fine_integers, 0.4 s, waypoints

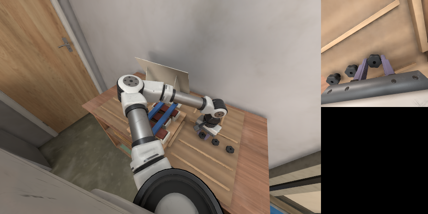R 617 -104 35, 0 0 -100, 50 87 0, 37. Base. Camera 246 26 590, 66 22 -72, 32 -95 0
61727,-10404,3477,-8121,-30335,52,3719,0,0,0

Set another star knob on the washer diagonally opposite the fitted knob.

61709,-10361,4868,-8057,-30364,-44,2793,5,11,-1
